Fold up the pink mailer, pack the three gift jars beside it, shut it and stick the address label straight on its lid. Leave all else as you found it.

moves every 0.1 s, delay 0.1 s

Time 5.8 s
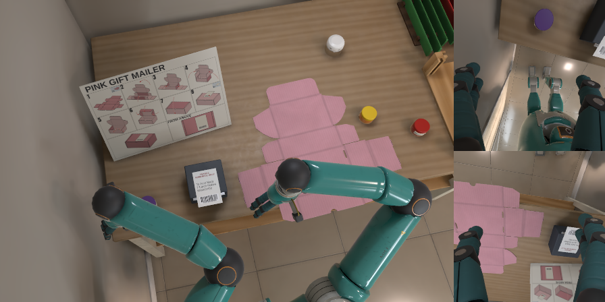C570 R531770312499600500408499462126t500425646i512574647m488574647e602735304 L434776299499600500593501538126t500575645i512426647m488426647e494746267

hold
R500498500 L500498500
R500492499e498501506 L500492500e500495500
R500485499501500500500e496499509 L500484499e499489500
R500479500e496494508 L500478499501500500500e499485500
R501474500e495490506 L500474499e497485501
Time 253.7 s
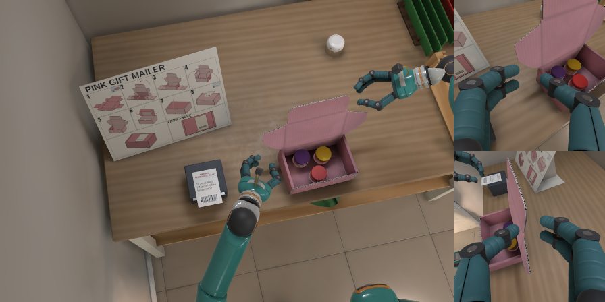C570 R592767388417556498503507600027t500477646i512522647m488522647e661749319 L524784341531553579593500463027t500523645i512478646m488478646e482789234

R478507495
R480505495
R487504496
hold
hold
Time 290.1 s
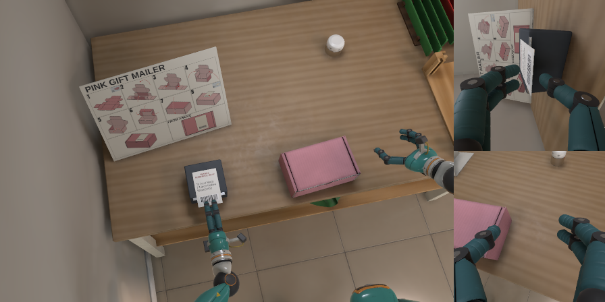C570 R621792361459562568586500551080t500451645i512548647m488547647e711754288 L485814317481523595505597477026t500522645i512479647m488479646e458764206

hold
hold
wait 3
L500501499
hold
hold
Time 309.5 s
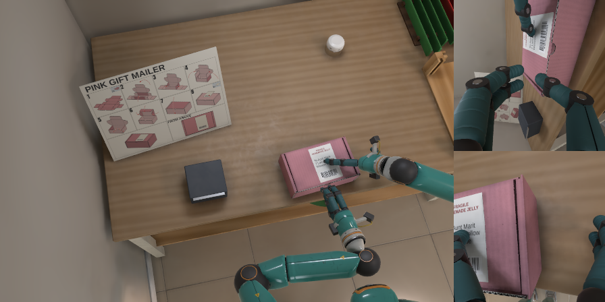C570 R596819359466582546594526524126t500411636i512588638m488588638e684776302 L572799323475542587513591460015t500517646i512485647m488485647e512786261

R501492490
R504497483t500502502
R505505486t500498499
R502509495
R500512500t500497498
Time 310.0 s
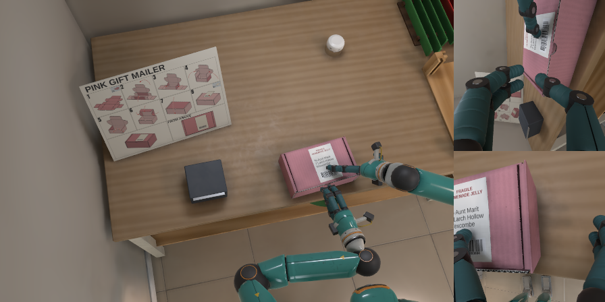C570 R598818353468583546594522525126t500412638i512588638m488588638e686776301 L572799323475542587513591460015t500517646i512485647m488485647e512785261

R500513500
R500512499
R499509499t500503502e497499502
R498499498t500504503
R499490497t500505504
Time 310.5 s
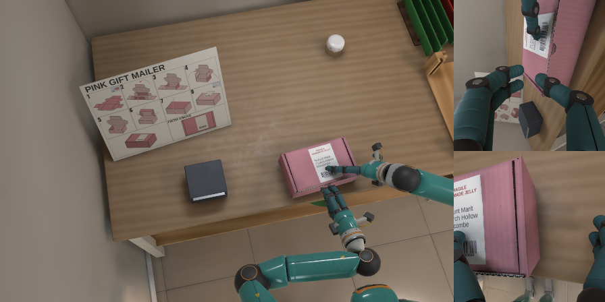C570 R598819354466582546594525525126t500407634i512588638m488588638e687777300 L572799323475542587513591460015t500517646i512485647m488485647e512785261

R502491490t500505504
R505497483t500503502
R504505487t500500499
R502509495t500499499
R500512499
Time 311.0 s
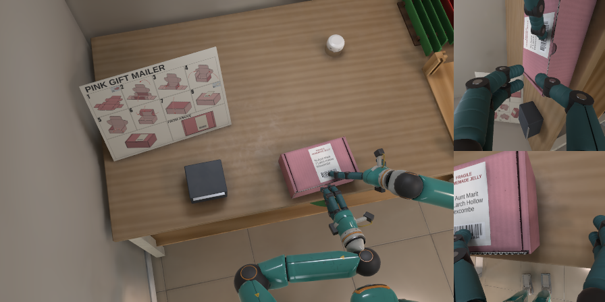C570 R599818348468583546594522525126t500412637i512588638m488588638e689776299 L572799323475542587513591460015t500517646i512485647m488485647e512785261

R500513499
R500512499
hold
Rt500504503
Rt500505504
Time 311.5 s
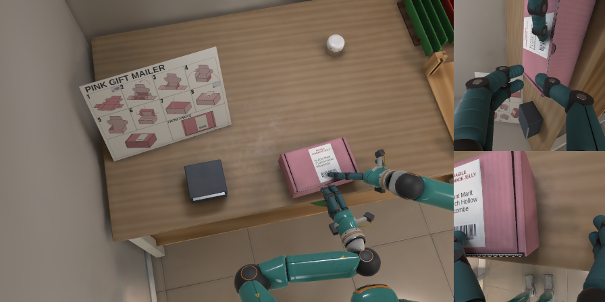C570 R599820349466582546594525525126t500407634i512588638m488588638e690777297 L572799323475542587513591460015t500517646i512485647m488485647e512785260

Rt500506504
Rt500507505
Rt500507505
Rt500508505
R499503499t500508505
R499494499500499495500t500508505
R496490507t500508505e491491512
R492493524e485492515
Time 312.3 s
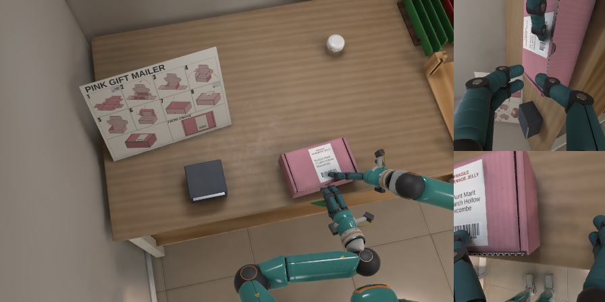C570 R599818348466582545593525525126t500411637i512588638m488588638e689777298 L572799323475542587513591460015t500517646i512485647m488485647e512785260

R489497536e479495514
R488499540t500498499e477496513
R491502531t500497498
R496508515t500495497
R500510504
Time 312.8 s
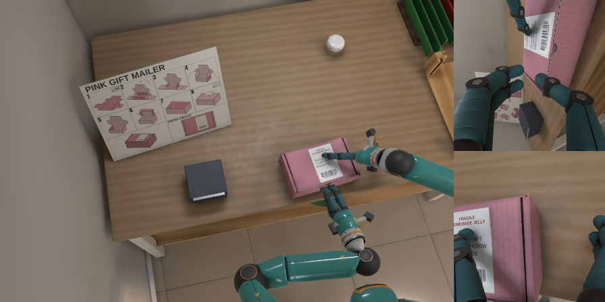C570 R594817365468583545594522526126t500414639i512588638m488588638e680774305 L572799323475542587513591460015t500517646i512485647m488485647e512785261

R501512500t500498499
R500513499
Rt500502501
R499505498
R500495498t500505503
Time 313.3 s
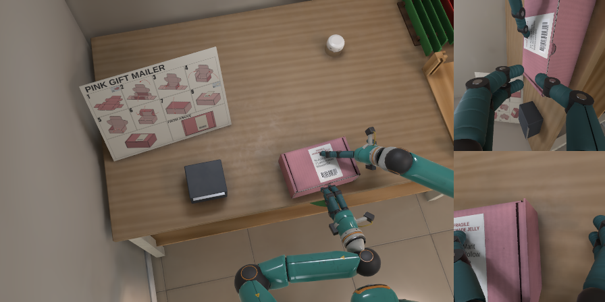C570 R594819366465582546593525526126t500407634i512588638m488588638e680776304 L572799323475542587513591460015t500517646i512485647m488485647e512785260

R498490502t500505503
R496492511t500505503
R496500514t500501501
R498507508t500499500
R500510502
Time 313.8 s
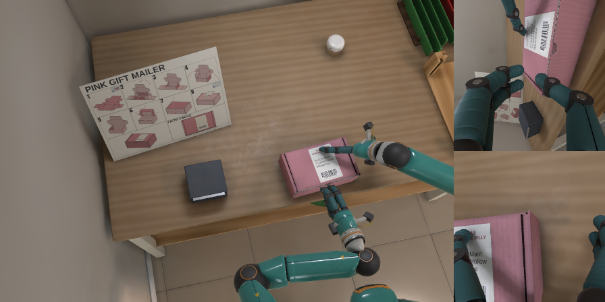C570 R593817369468583545594523526126t500413637i512588638m488588638e677774306 L571799323475542587513591460015t500517646i512485647m488485647e512785261

R501512500
R500512499
R500511499
Rt500504502
Rt500505503
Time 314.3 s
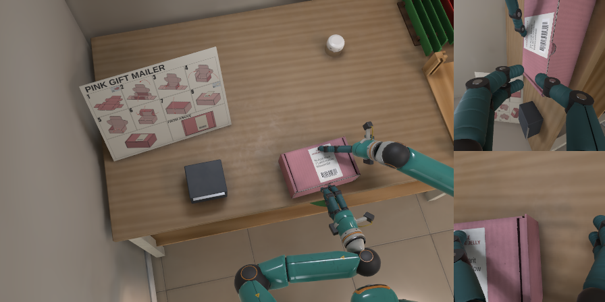C570 R593819370466582546593525526126t500408635i512588638m488588638e677776305 L572799323475542587513591460015t500517646i512485647m488485647e512785260

hold
Rt500507504
Rt500507505
R500503498t500508505 L496497499t500507500i500493500m500493500
R500494498t500508506 L487491494t500515500i500485500m500484500
R503485498t500508505e501488506 L480487490t500523500i500477500m500477500
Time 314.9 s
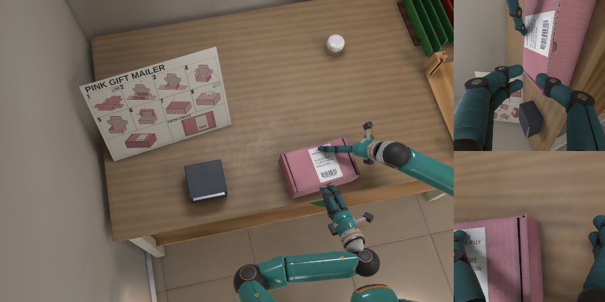C570 R593818370465582545593525525126t500409635i512588638m488588638e677776305 L570798322475542587513591460021t500520646i512482647m488482647e512785260

R511476497 L478485489t500526500i500474500m500473500
R522472495t500501500 L478485489t500525500i500475500m500475500
R532474494t500496498 L478486489i500483499e479492493
R538475493t500495497 L478487489e479491493
R539475492 L478486489
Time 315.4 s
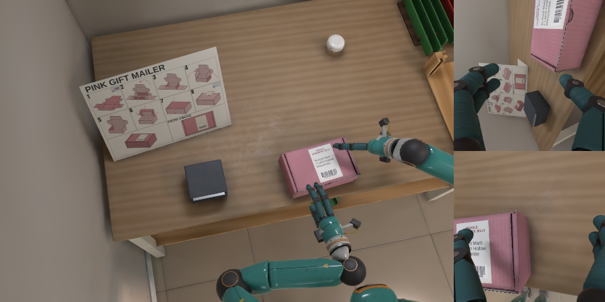C570 R604806368468583546594522526126t500414638i512588638m488588638e685768305 L558790316475542587513591460086t500553646i512450647m488449647e500783257

R538475492 L483489491
R538475492 L492495495i500499500
R531480494 L498499499
R516491497
hold
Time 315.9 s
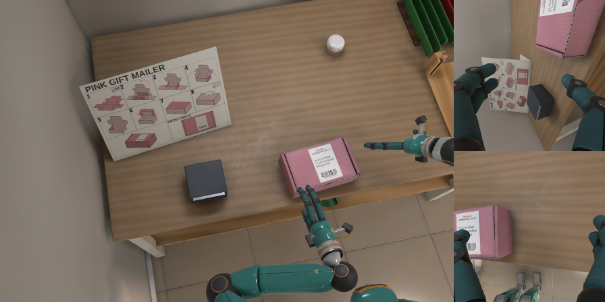C570 R623793364468583546594522526126t500411637i512588638m488588638e702756297 L552786313475542587513591460090t500554646i512447647m488447647e494780254

hold
R500500500
hold
hold
hold
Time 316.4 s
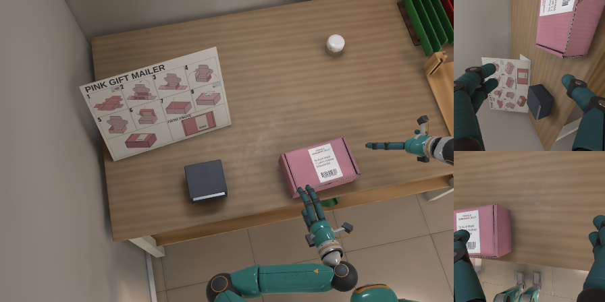C570 R623793363468583546594522526126t500411637i512588638m488588638e703756296 L552786313475542587513591460090t500554646i512447647m488447647e494780254

hold
hold
hold
hold
hold
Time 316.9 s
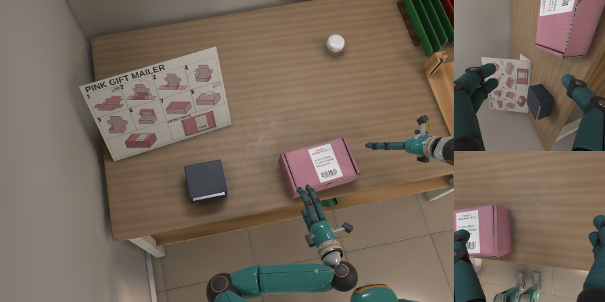C570 R623793363468583546594522526126t500411637i512588638m488588638e703756296 L552786313475542587513591460090t500554646i512447647m488447647e494780254

hold
hold
hold
hold
hold
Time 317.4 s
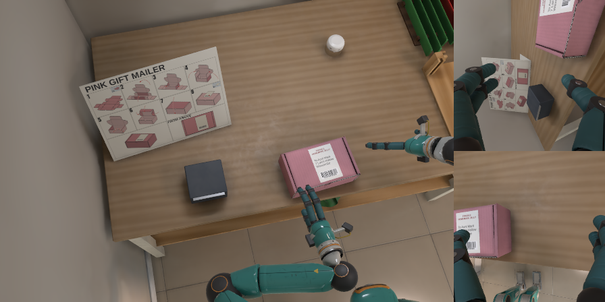C570 R623793363468583546594522526126t500411637i512588638m488588638e703756296 L552786313475542587513591460090t500554646i512447647m488447647e494780254

done
